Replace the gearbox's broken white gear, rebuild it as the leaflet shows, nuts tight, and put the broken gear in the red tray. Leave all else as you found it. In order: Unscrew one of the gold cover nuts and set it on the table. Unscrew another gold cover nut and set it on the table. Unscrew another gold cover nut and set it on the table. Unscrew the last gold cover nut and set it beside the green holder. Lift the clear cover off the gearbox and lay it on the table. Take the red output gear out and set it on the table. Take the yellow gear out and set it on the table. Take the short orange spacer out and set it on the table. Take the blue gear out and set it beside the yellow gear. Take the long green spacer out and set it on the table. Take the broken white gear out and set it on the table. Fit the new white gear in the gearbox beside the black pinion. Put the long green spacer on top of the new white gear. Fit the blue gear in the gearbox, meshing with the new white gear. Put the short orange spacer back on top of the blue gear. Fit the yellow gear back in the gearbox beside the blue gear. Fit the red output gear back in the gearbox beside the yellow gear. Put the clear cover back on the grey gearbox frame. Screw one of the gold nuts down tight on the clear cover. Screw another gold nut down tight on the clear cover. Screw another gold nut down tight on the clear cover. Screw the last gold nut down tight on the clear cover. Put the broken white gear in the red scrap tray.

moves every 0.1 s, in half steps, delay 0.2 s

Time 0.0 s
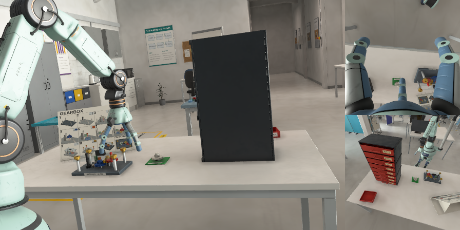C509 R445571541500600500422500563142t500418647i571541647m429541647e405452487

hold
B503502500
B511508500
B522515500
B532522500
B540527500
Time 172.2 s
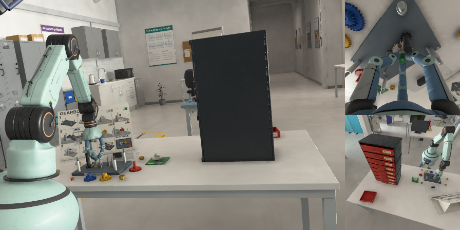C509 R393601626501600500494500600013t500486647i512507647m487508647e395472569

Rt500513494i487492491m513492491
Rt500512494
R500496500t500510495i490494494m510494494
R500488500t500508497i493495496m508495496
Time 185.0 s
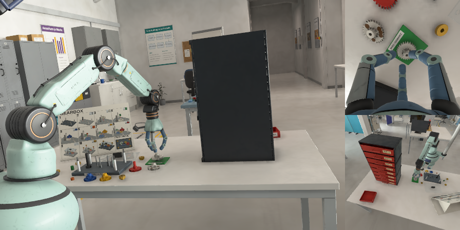C509 R468600629499600500513500599033t500476646i521512647m479512646e429489568

hold
hold
R500500500
hold
hold
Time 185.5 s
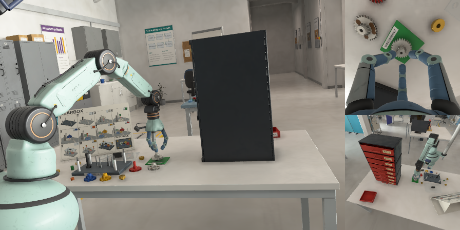C509 R469600631500600501514499599033t500476646i521512647m479512646e429491569

R495510496
R492518491497502499500
R494522494
R497522499
R500516500
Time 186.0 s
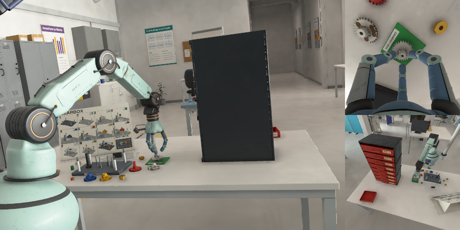C509 R468603630500600500515500599033t500476646i521512647m479512646e429491569

R500508500
hold
hold
hold
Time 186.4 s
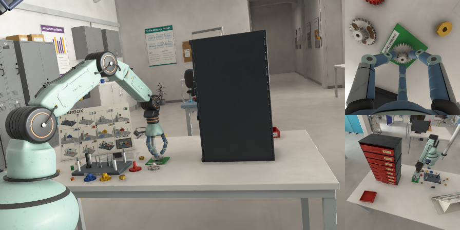C509 R468606630500600500515500599033t500476646i521512647m479512646e429493570

Rt500505500i496498500m504498500
hold
Rt500505500i495497500
Rt500505500i495497500m504498500
Rt500505500i495497500
Rt500500499i500500499m504498501
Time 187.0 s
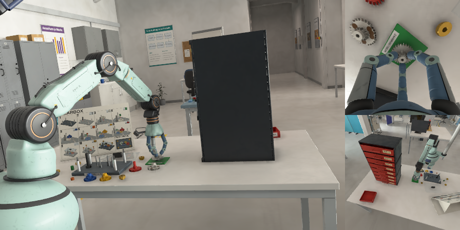C509 R468606630500600500515500599024t500480647i517510647m482510646e429493570

Rt500499500i501500499m504498500
Rt500502499i497498499m501499499
Rt500506498i492496497m505497496
Rt500507498i491495497m506497497
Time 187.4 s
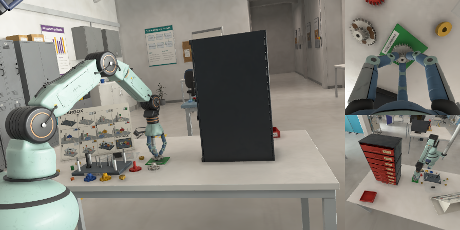C509 R468606630500600500515500599019t500482646i516509646m486508647e429493570

R500492500t500506498i492495496m506497497
R500478500t500506498i492495496m507496497
R496460500t500507497i491494495m508495496
R486446499500502500500
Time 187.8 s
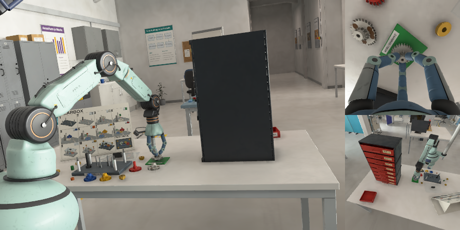C509 R468604630500600500515500599014t500485646i513508646m487508646e429492569

R467442498500504500500
R446444498500504500500
R426454499500504500500
R411466498500506500500i490494495m509495495
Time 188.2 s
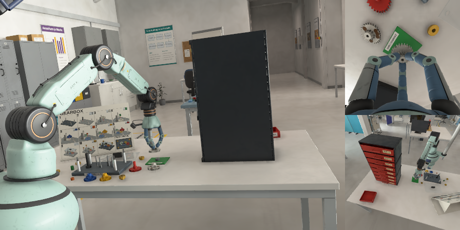C509 R462593629500600500517500599014t500485646i513508646m487508646e424482566

R403478495i489494495
R401486496498504501500t500508496i488493493m511494494
R401492496498506501500t500509496i487493493
R399498496i487493492m512493493
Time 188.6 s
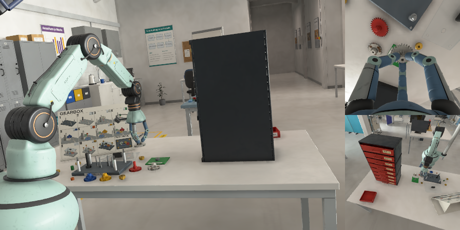C509 R442586628501600500520500598014t500485646i513507646m487508646e413472563

R399500496499504503500
R401502496501506502500t500507496i488494493m510494494
R403504495t500509496i487493493m511494494
R406506496500504500500t500506497i491495495m508496496
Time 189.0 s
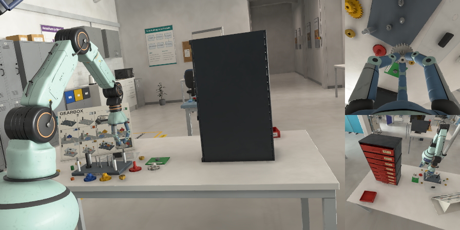C509 R420586627501600500524500597014t500486646i513508646m487508646e404467562

R416508497498504501500
R427510498499504503500
R446514498t500507497i489494494m509495495
R464516497501502502500
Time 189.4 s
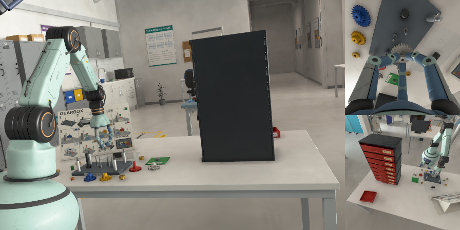C509 R402587626501600500527500596014t500486646i513508646m487508646e398466562

R478514498
R491508500
R498504501
hold
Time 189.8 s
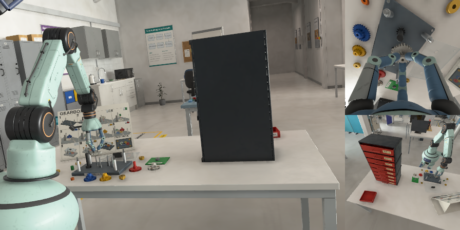C509 R393590626500600500529500596014t500486646i513508646m487508646e394466564

hold
hold
R499504498
R499508498
R500508500
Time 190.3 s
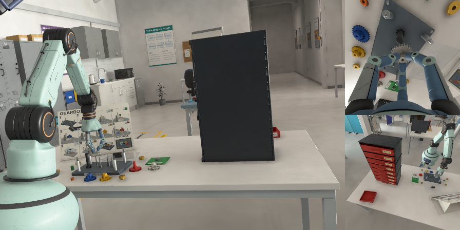C509 R393591626500600500529500596014t500486646i513508646m487508646e394467564

R500508500
R500510500
R500510500
R500506500
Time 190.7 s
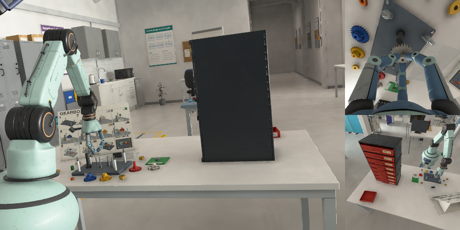C509 R393593626500600500529500596014t500486646i513508646m487508646e394468565

hold
hold
R500510500
R500520500
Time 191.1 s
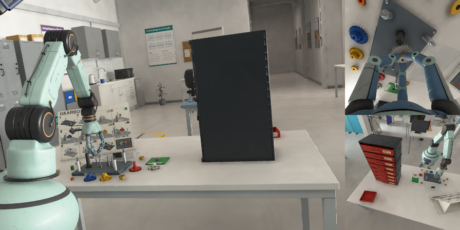C509 R393594626500600500529500596014t500486646i513508646m487508646e395468565

R500524500
R500524500
R500524500
R500524500
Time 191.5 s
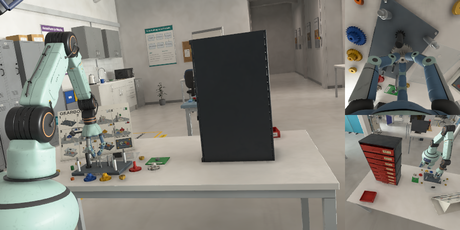C509 R393598626500600500529500596014t500485646i513508646m487508646e395471568

R500516500500492500500
R500508500500484500500
R500504500500482500500
R500504500500482500500
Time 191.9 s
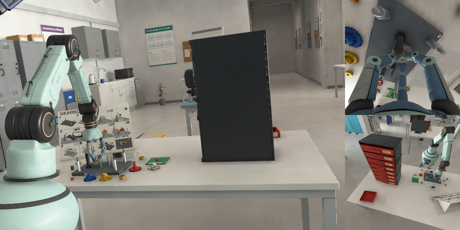C509 R393602626500600500526500597014t500485646i513508646m487507646e395473570

R500504500500482500500
R500504500500482500500
R500504500499482498500
R500504500499482498500
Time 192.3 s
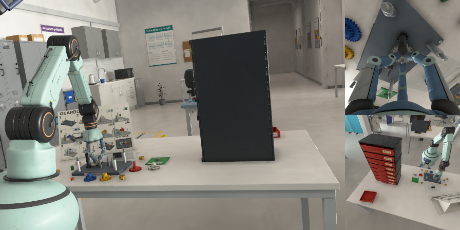C509 R393603626500600500513500599014t500485646i513508646m487508646e395473570

R500504500498482501500
R500504500498486501500
R500506500500498500500
R500506500500512500500
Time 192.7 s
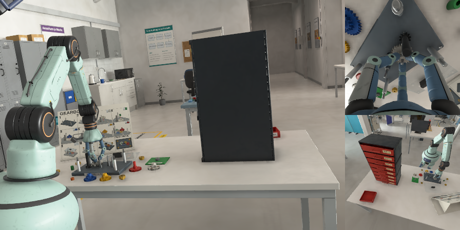C509 R393604626500600500499500600014t500485646i513508646m487508646e395474570

R500506500500522500500
R500506500500524500500
R500504500500514500500
hold
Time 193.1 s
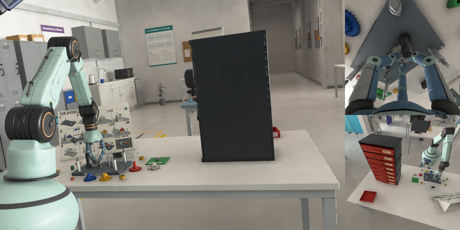C509 R393605626500600500507500600014t500485646i513508646m487508646e395474571

hold
Rt500504498i494497497m505497497
Rt500499500i499500500m501500500
Rt500498500i502501500m498501500
Rt500496500i504502500m496502500
Rt500492500i508505500m492504500
Ri508504500m494504500
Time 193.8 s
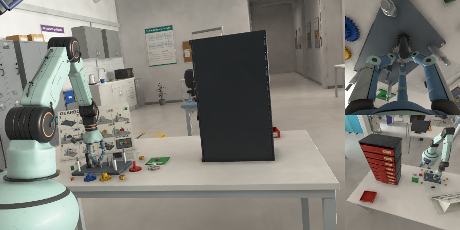C509 R393605626500600500511500599016t500484646i513508646m486508646e395474571

Ri505503500
hold
R500496500
R500492500m500500501
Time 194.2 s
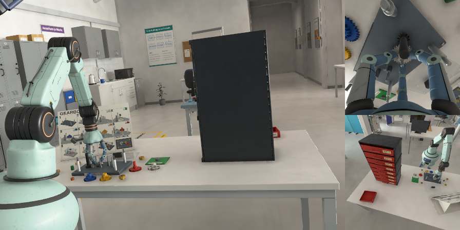C509 R393605626500600500511500599032t500476646i521512646m479512646e395474571

R500476500
R498456501500502500500
R492440502
R482430505
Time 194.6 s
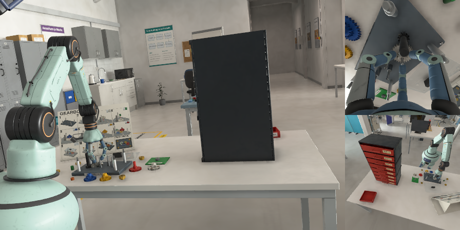C509 R393603626500600500511500599033t500476646i521513646m479512647e395473570

R470438508
R454462512
R435484519
R416498523
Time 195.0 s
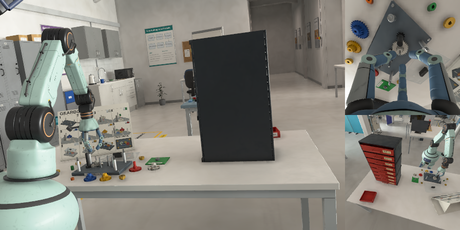C509 R389589626500600500512500599033t500476646i521513646m479512647e393466563

R408512525
R412528523
R429546520
R451562514
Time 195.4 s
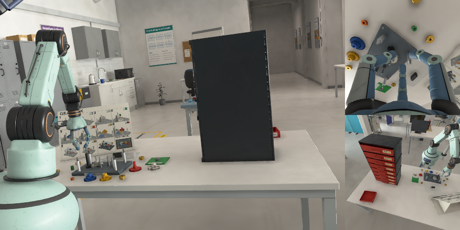C509 R372588631500600500512500599033t500476646i521513646m479512647e385468566

R472564507
R486558503
R494540501
R498522501
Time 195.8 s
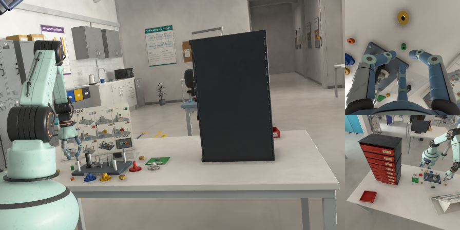C509 R360600634500600499512501599033t500476646i521513646m479512647e378477574

R500510500
hold
hold
R500500500
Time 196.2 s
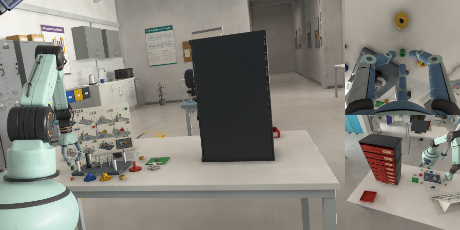C509 R359606634500600500512500599033t500476646i521513646m479512647e377480577

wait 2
R500512500t500501500i498499500m503498499
R499522498t500505499i494496498m508496497
R500526500t500501500i498499500m503498499
R500524500t500505499i494496498m506496498
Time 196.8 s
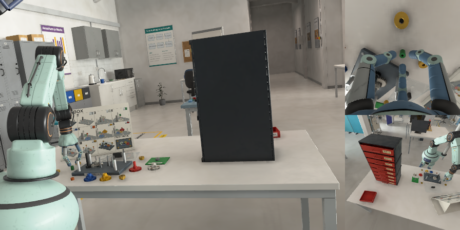C509 R359608634500600500512500599031t500477646i520512646m481511646e377481577

R500516500t500498501i502501501m496502502
R500508500
R500504500
hold
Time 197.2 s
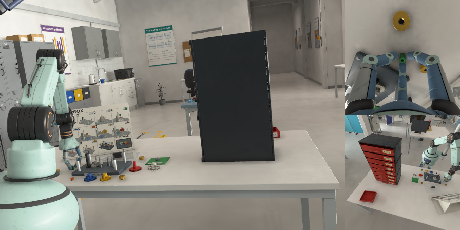C509 R359612634500600500512500599024t500479646i517510645m483509646e377484579

hold
hold
Rt500512500i490494500m510494500
hold
Rt500504500i497498500m503498499
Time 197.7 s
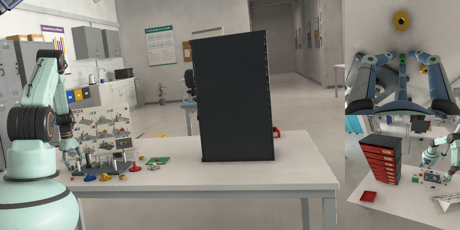C509 R359612634500600500512500599029t500477647i519511646m481511647e377484580

Rt500504498i494497497m507496496
Rt500508496i490494494m512494494
Rt500511494i486492492m515492492
R500498500t500510495
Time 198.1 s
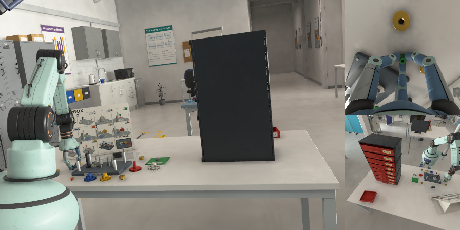C509 R359612634500600500512500599012t500486646i513507646m488507646e377484579

R500494500
R502482499
R502466499500498500500
R504448500500496500500
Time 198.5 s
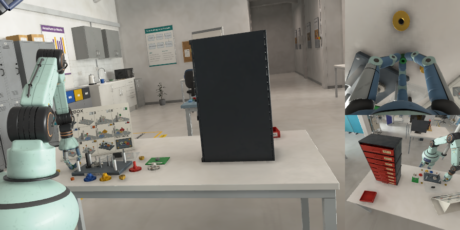C509 R359611634500600500512500599010t500488646i512507646m489506646e377484579

R510432497499494498500
R524422493499492498500
R538424490500492500500
R554438485500492500500
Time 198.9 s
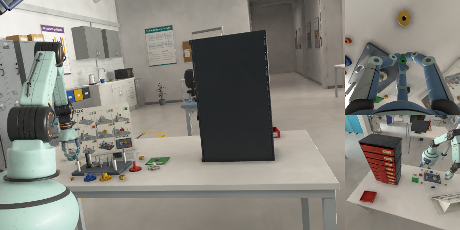C509 R361598633500600500508500600010t500488646i512507646m489506646e378477574

R570460481498492501500
R580480479498492501500
R587496478499492498500
R580510479499492498500
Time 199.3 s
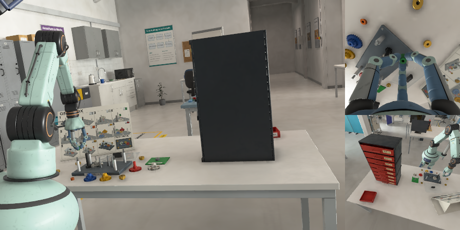C509 R374587630500600500502500600010t500488646i512507646m489506646e385468566

R566520483500494500500
R548526487499494498500
R527528494499496498500
R512522498
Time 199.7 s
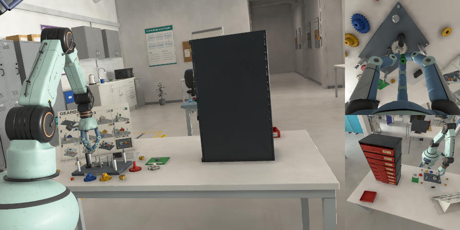C509 R390590626500600500497500600010t500488646i512507646m489506646e393466563

R504512500
R500506500
hold
hold
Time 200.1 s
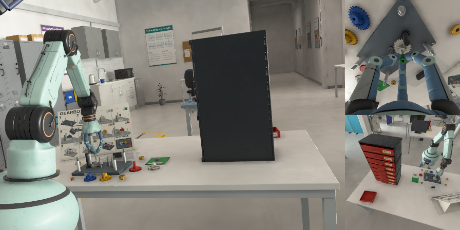C509 R393593626500600500495500600010t500488646i512507646m489506646e394468565

hold
R502504499
R502510499t501508496i485493492m513494493
R500512500501498502500
R500510500
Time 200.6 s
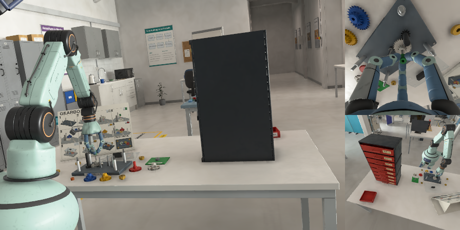C509 R393595626500600500495500600010t500488646i512507646m489506646e394469566

R500508500500500500500
R500510500
hold
hold
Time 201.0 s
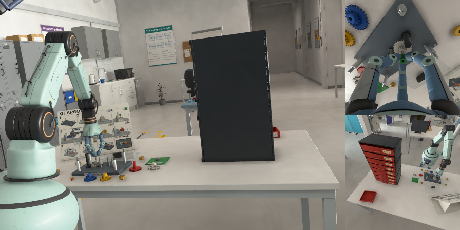C509 R393597626500600500495500600010t500488646i512507646m489506646e395469567

hold
hold
hold
R498502501
hold
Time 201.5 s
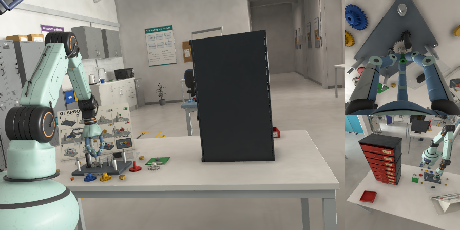C509 R393597626500600500495500600010t500488646i512507646m489506646e395470567

hold
hold
R500508500
R500516500
R498520501
